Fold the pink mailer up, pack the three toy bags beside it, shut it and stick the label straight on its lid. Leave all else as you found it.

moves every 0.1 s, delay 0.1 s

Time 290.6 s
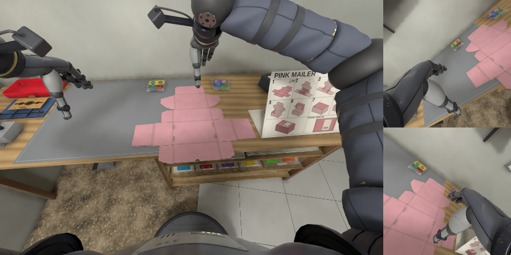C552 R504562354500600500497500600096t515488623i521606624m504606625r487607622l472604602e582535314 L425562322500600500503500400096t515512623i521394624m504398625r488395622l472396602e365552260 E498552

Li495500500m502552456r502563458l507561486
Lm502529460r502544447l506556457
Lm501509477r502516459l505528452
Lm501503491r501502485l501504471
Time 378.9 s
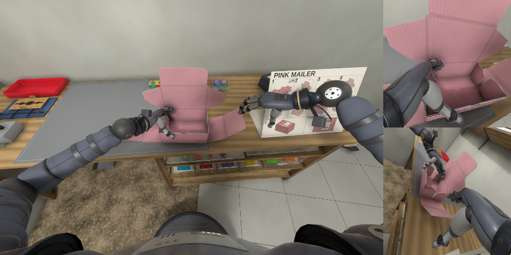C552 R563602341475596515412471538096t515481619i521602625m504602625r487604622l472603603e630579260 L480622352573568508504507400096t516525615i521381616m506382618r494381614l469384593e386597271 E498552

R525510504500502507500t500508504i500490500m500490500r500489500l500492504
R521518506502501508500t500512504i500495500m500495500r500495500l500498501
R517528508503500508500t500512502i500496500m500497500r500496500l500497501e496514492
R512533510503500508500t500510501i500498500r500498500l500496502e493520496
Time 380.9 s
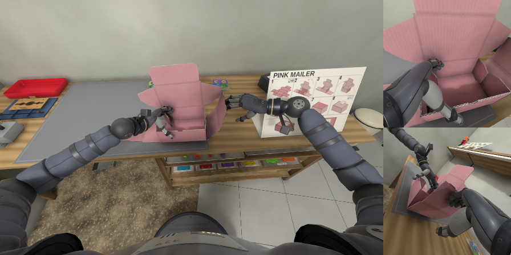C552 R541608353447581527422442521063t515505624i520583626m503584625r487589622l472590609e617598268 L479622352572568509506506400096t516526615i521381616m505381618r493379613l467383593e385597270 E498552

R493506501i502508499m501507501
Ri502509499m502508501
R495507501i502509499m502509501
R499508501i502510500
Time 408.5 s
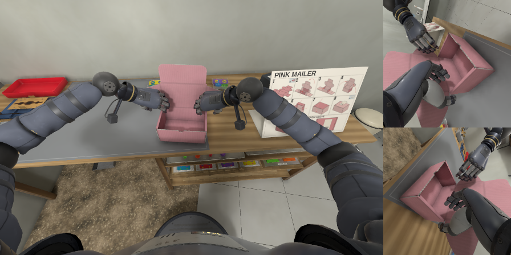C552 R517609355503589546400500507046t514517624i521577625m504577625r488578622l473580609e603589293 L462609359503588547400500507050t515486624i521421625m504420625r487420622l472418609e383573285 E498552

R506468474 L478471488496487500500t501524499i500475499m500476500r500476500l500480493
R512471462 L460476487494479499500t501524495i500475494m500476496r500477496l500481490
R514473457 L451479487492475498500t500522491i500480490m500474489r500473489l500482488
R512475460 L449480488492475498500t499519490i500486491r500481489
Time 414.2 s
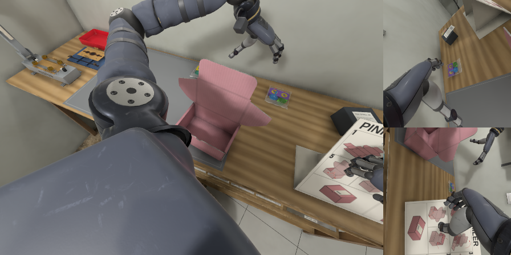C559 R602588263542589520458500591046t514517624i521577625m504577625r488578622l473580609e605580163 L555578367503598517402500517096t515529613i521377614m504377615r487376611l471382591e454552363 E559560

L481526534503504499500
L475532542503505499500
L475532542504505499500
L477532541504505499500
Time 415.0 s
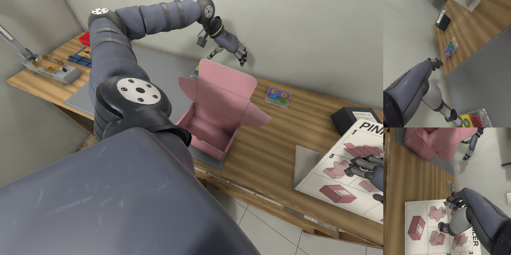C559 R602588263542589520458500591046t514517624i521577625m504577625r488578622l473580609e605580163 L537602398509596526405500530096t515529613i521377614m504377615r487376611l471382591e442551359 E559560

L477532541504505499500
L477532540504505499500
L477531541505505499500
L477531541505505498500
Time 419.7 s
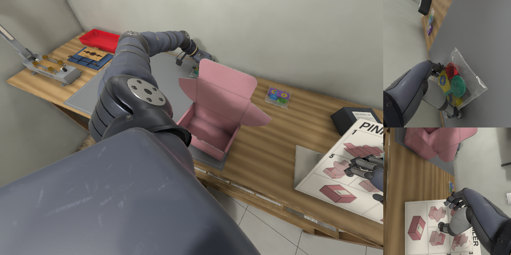C559 R602588263542589519458500591046t514517624i521577625m504577625r488578622l473580609e605580163 L519638429515593535409499541096t515518620i520392623m504398625r487399622l472394601e454565362 E559560

R500464501 L500498500
L500497500
L500496500t498485503i501511504l500501501
L501495500
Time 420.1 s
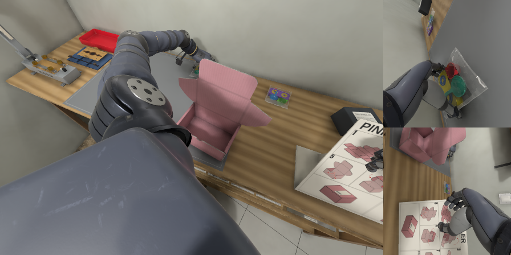C560 R602576263542589520458500591046t514517624i521577625m504577625r488578622l473580609e609573167 L519638428515593534409499541096t516517621i520391623m504398625r487399622l472394601e454565361 E559560

L500493500
L500491500
L500484500t497487503l500501501
L500475499
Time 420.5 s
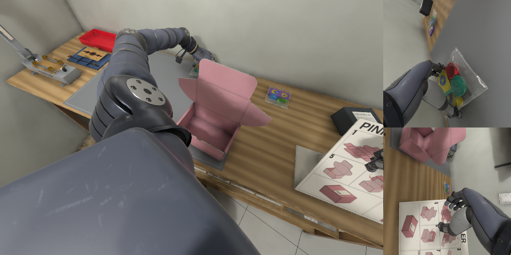C560 R602576263542589520458500591046t514517624i521577625m504577625r488578622l473580609e609574167 L519633428515593535409499541096t516517621i521390623m504398625r487399622l472395602e452563361 E559560

L500465499
L502458497499501500500
L510458483497504501500
L518460468495506502500
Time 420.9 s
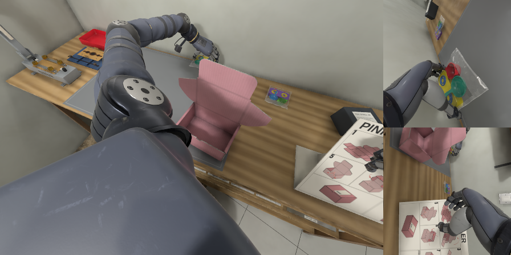C559 R602576263542589520458500591046t514517624i521577625m504577625r488578622l473580609e609574167 L520619427515593534409500542096t515518620i521391623m504398626r487400622l472396602e449558361 E559560

L523461459495507503500
L525461456495507503500
L525461456495507502500
L524461459495507502500
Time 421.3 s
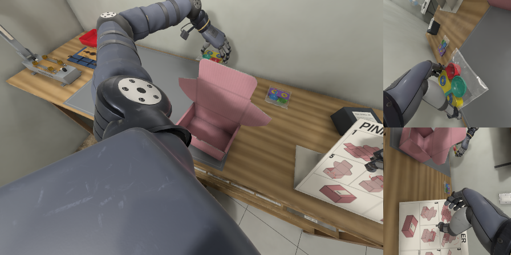C559 R602576263542589520458500591046t514517624i521577625m504577625r488578622l473580609e609574167 L530603409514596526414499551096t515518620i521391623m504398626r487400622l472396602e445553360 E559560

L524461460495507503500
L524461460495507503500
L524461459495507503500e518498507
L522464462495506503500e521497507
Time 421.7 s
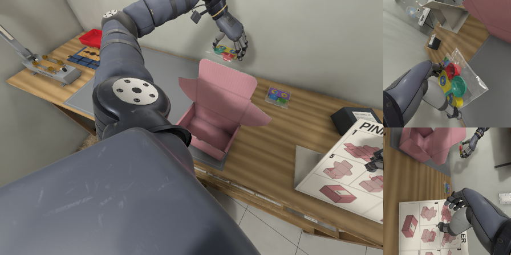C559 R602576263542589520458500591046t514517624i521577625m504577625r488578622l473580609e609574167 L539586392513598518420499560096t515518620i521391623m504398626r487400622l472396602e449553362 E559560

L513477476497504502500e513498504
hold
L500500500
hold
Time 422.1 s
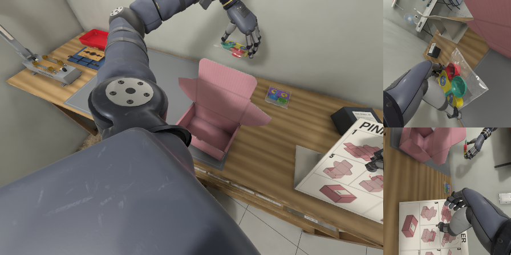C559 R602576263542589520458500591046t514517624i521577625m504577625r488578622l473580609e609573167 L544578383511598514423499563096t515518620i521391623m504398626r487400622l472396602e454551363 E559560

hold
hold
Lt498487503i499513504r501504501
R501500500 L500500499
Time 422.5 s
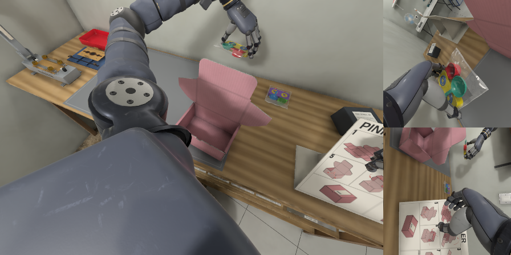C559 R602576263542589520458500591046t514517624i521577625m504577625r488578622l473580609e609574167 L544578383511598514423500563096t515518620i521391623m504398626r488400622l472396602e454552363 E559560

hold
hold
hold
B500500504
B497500513
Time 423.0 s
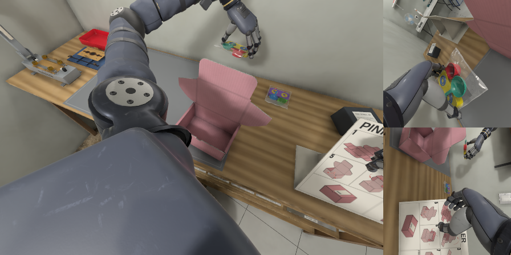C559 R603576263542589520458500591046t514517624i521577625m504577625r488578622l473580609e609573167 L544578383511598514423500563096t515518620i520392623m504398626r488400622l472396602e454552363 E559560

B494500528
B490500541
R497498501 L497499501 B488499551
L497499500 B485499559
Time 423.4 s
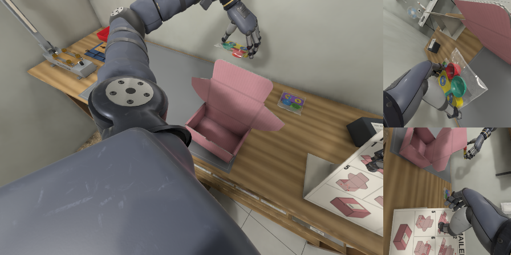C560 R603576263542589520458500591046t514517624i521577625m504577625r488578622l473580609e609573167 L544578383511598514423499563096t515518620i520392623m504398626r488400622l472396602e454552363 E559560

B484499565
B483499569
B484499570
R499500500 L499500500 B484499569
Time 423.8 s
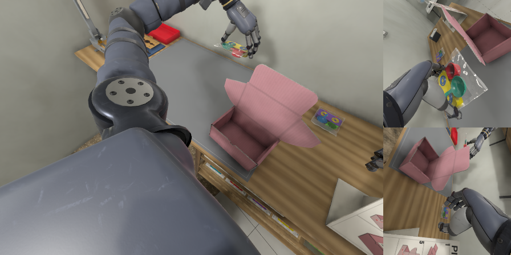C559 R603576263542589520458500591046t514517624i521577625m504577625r488578622l473580609e609573167 L544578383511598514423500563096t515518620i520392623m504398626r488400622l472396602e454551363 E559560

L500500500 B485499564
B487499556
R501500499 B490499545
B493500534
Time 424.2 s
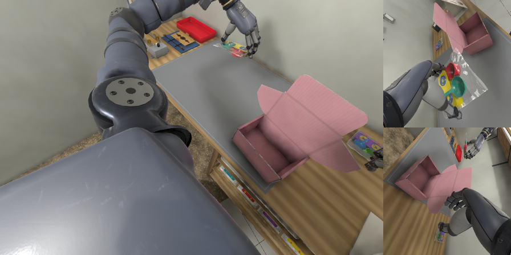C560 R603575263542588520458500591046t514517624i521577625m504577625r488578622l473580609e610573167 L544578383511598514423500563096t515518620i520392623m504398626r488400622l472396602e454551363 E559560

R502501499 L503500499 B496500521
hold
R501500498 L503500499t499488503i500511504m500508501r500504501
hold
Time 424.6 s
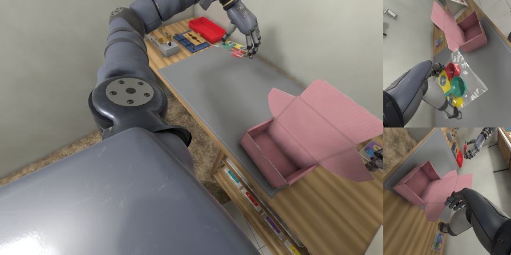C559 R603576263542589520458500591046t514517624i521577625m504577625r488578622l473580609e609574167 L544578383511598514423500563096t515518620i520392623m504398626r488400622l472396602e454552363 E559560

hold
hold
hold
hold
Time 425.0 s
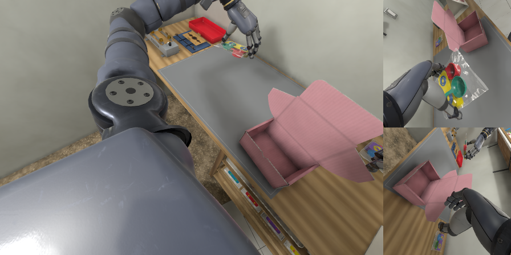C560 R603576262542589520458500591046t514517624i521577625m504577625r488578622l473580609e609573167 L544578383511598514423500563096t516519620i520391623m504399626r488400622l472396602e454552363 E559560

hold
hold
E488499
E463496
E429494
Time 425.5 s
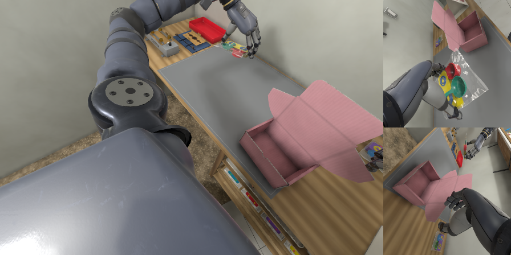C559 R602576265542589521456500590046t514517624i521577625m504577625r488578622l473580609e610573169 L541578384511598514421500562096t516519620i520391623m504399626r488400622l472396602e451552362 E558559

E396491
E372489
E359488
E360488
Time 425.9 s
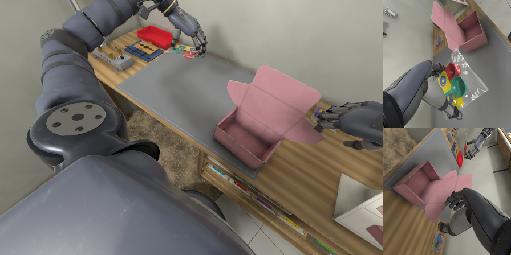C557 R579576304529589536422500563046t514517624i521577625m504577625r488578622l473580609e627574221 L474579387504598517403500523096t516519620i520391623m504399626r488400622l472396602e401552329 E533557

E375489
E402492
E437495
hold
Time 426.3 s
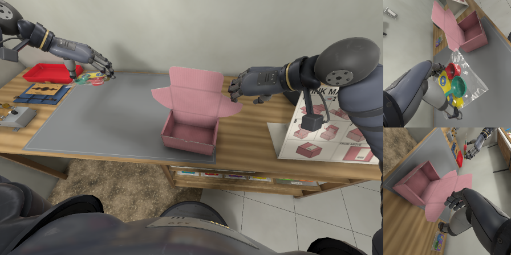C555 R537577332509589545402500520046t514517624i521577625m504577625r488578622l473580609e618575280 L406580357495598517403500476096t516519620i520391623m504399626r488400622l472396602e368553272 E506555

hold
Lt497487503i501513504
hold
hold
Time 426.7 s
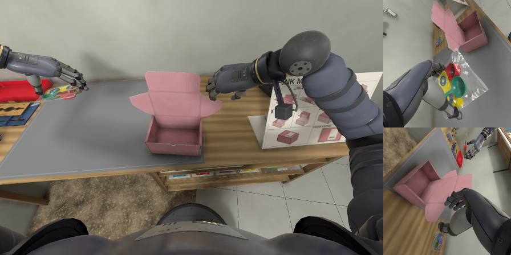C554 R526577335504589546400500509046t514517624i521577625m504577625r488578622l473580609e612575292 L392580345493598516406500465096t515519620i521391623m504399626r488400622l472396602e364553257 E500554

hold
R495517495500499500500t501503500i500498500m500498500r500497500l500498500 L521506497501490498500
R490533490t501504500i500496500m500496500r500495500l500495500 L543513493502480497500
R489541487500498500500r500496500 L552515488502475496500
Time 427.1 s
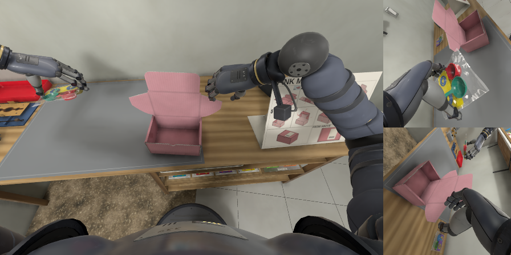C554 R525580334504589546400500508045t515517624i521577625m504577625r488577622l473580609e612576292 L395581345494598517408501460096t515519620i521391623m504399626r488400622l472396602e364553255 E499554

R490537488501498500500t500503500i500499500m500500501 L552513485502476495500
R493524493t500508499i499498500m500499500 L549511480498478496500
Rt500501500i499500500 L546510474493479497500
Rt500505499i500496500m500497499 L544509468490480497500t499486503i499512504m500506500r500502500
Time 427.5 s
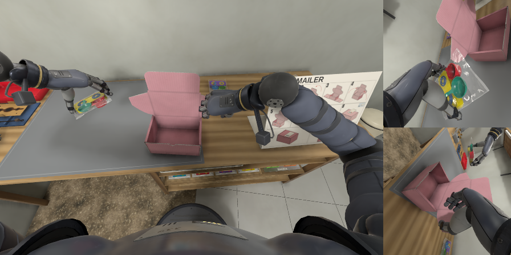C554 R520595330503588547400500506035t515524624i521573625m504574625r488574622l473575609e611584287 L419587337493599513430504428096t515519620i521391623m504399626r488400622l472396602e362552249 E499554

Rt500496501i500499500m500499500 L543508464489480497500
L543508467489480498500
L543508474491480498500t499487503r500504501
Ri500501500 L547509489496481496500e515512546
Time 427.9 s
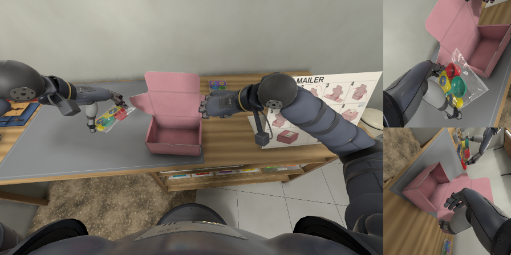C554 R520595330503588547400500506035t515522624i521572625m504573625r488574622l473575609e611584288 L435590324494600498451495413096t515518620i520392623m504399626r488400622l472396602e363554255 E499554

L552510504502482494500
L556510516506483493500
L555510523508484492500
L542511522508485491500
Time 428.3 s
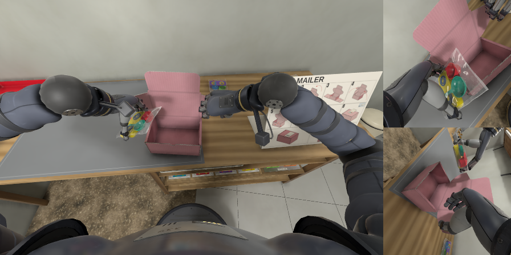C554 R521594330503588547400500506037t515521625i521573625m504573625r488574622l473575609e612584288 L457594324502600498475499403096t515518620i520391623m504399626r488400622l472396602e373561277 E499554

L526514516507487489500
L509517511504493484500
L499520507502499478500
L495523505501502476500
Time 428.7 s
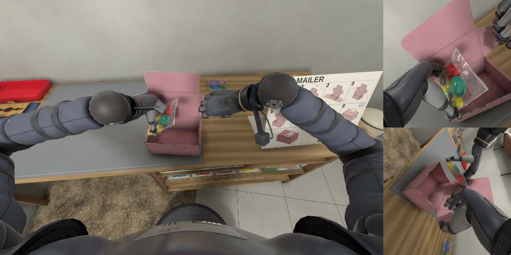C554 R520594330503588547400500506037t515521625i521573625m504573625r488574622l473575609e611584287 L470601332522597509494511401096t516518620i520391623m504399626r488400622l472396602e378573281 E499554

L495526504500503476500
L496529503500503475500e481503460
L496529502500503477500t499491502i500509503m500506500r500502500
L496519500500502485500t500497501i500503501m500502500r500501500
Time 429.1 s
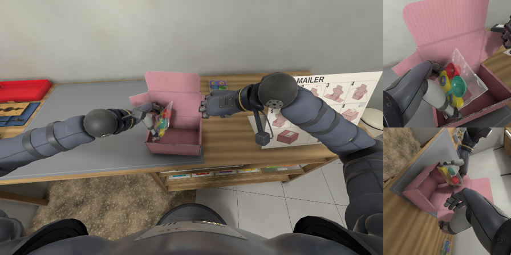C554 R520594330503588547400500506037t515521625i521573625m504573625r488574622l473575609e611584287 L470612334555583507494513401096t516518620i520391623m504399626r488400622l472396602e371575265 E499554

Lt500501500i500499500m500499500r500499500l500499499
Lt499502499i500497499m500497500r500497500l500498498
Lt499502498i500494497m500496500l500496497
Lt499503497i500496497m500496499r500496500l500495497
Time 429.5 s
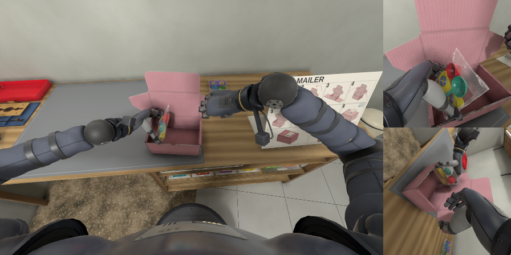C554 R521594330503588547400500506037t515521625i521573625m504573625r488574622l473575609e611584287 L470615334562578507494513401096t516522619i520390622m504397626r488398622l472395601e370575263 E499554

Lm500497499
Lt501502498i500498498
Lt500499501r500499500
Lt500497502i500499500
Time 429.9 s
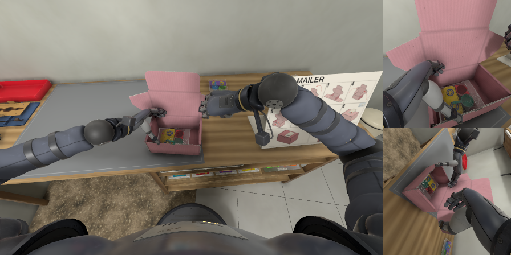C554 R521594330503588547400500506037t515521625i521573625m504573625r488574622l473575609e612584287 L470615334562578507494513401096t516524616i520387620m504394625r487395622l472390599e370575263 E499554

Lt499497502
Lt502499501
Lt499498500i501503501m500494497r500492496l500499499
Lt499492502i501506502m500496497
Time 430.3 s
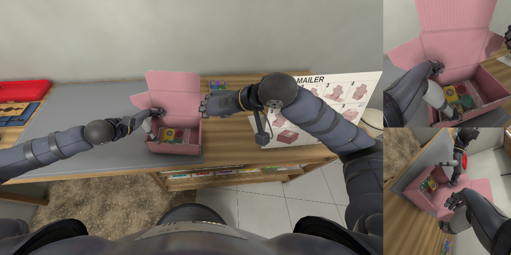C554 R521594330503588547400500506037t515521625i521573625m504573625r488574622l473575609e612584288 L470615334562578507494513401096t516521619i520386620m504394625r487394622l472390599e370575263 E499554

Lt498498500i501501500m500495497
Lt499500500m500496498l500497498
R498503500t500502500i500498500m500498500r500498500l500498500 L500497499m500497499
R487516502t500505499i500499500m500499500 L499483497t500502500
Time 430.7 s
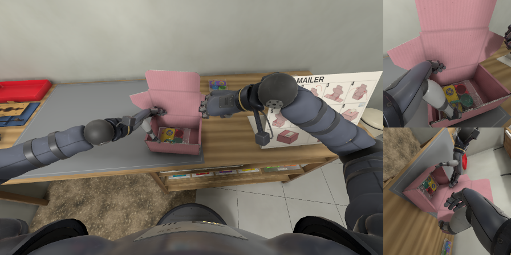C554 R520594330503588547400500506037t515521625i521573625m504573625r488574622l473575609e611584288 L470615334562578507494513401096t515518619i521388620m504389622r487387618l472391599e370575263 E499554

R475531503500501500500t500502500i500498500m500498500 L499468496
R473537503t500506499 L499463495501501503500l500501500
R478537502500501500500t500502500i500498500m500497500r500497500l500497500 L499465494501502505500t500499500
R487536502i500499500m500499500 L495467494500504509500t500499500
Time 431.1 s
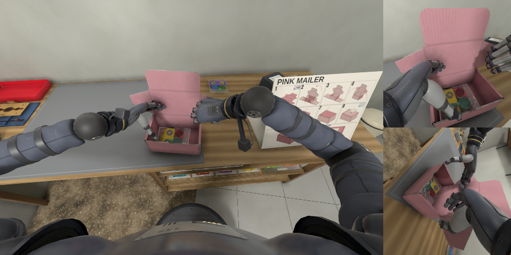C554 R511607331504588547400500507030t515525624i521571625m504571625r488572622l472574609e604593288 L469602332560580507493514401096t515520619i521388620m504387621r487386618l472390598e369569264 E499554

R495535501t500507499i500496500m500498500r500497500l500497500 L488469495500505513500
R499533500t500499500i500501500m500500501 L480470496501506514500l500500501
R500530499t500505499i500498500m500498500r500496500l500496500 L473471496501506514500
R500518499t500499501i500498500m500497500 L465473496501506515500l500499500
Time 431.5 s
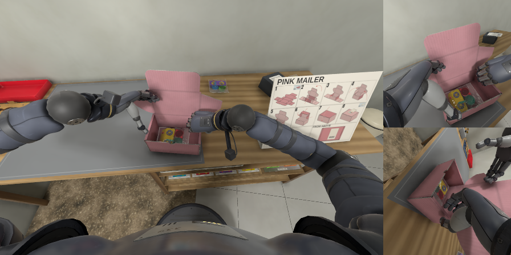C554 R509620332504588546400500508024t515529624i521568625m504569625r488568622l472570609e603598285 L464591330547588504485513402096t515519619i521387620m504387621r487386618l472389597e367562264 E499554

R500506500t500502501i500496501m500494500r500495500l500495500 L459474497501506515500
Rt500501501i500496500r500495500l500495500 L453477498500505514500
Rt500504500i500495500m500495500r500495500l500495500 L447479498500505514500
Rt500504500i500494500m500494500r500495500l500495500 L441481498501506515500
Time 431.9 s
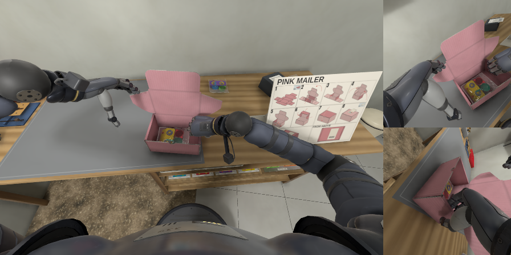C554 R509625332504588547400500508019t515530624i521565625m504564626r488562622l472564609e603600283 L443580328525597502473509404096t515519619i521387620m504387621r487386618l472389597e363552252 E499554

R498500500t500505500m500494500r500495500l500495500 L441483498501505514500t500504498i500495497m500495497r500495496l500496497
R490499502500499500500t500504500i500495500m500495500r500495500l500495500 L460485499500502510500t501510494i500490493m500490493r500490493l500493493
R481499505500497500500t500504500i500494500m500494500r500495500l500494500 L483486500500498507500t499509495r500492494
R476499507500495500500t499500500i500494500m500494500r500495500l500494500 L494487501500496505500t498506496r500494496
